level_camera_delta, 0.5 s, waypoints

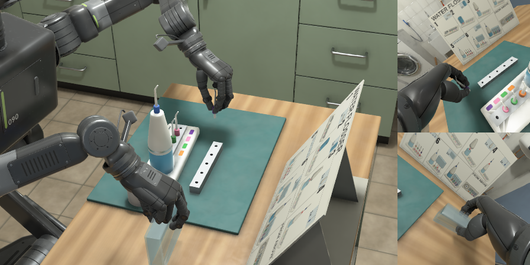R -99 846 862, 0 100 0, 96 0 -28, 28, tips 15 23 124, 24 67 125, 7 67 125, -10 43 56, -22 42 51. L 5 847 1248, 0 98 -20, -85 10 51, 4, tips 15 -38 124, 24 -57 125, 7 -58 125, -10 -42 56, -22 -42 51. Base. Camera 954, -2 60 80, 100 4 0

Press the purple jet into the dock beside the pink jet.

R500500500500500500485t501515496i499493498m499493497r500499500l500500500 L449495511504436497496t501479491i498510496m499512494r500501500l501501500 B500500500
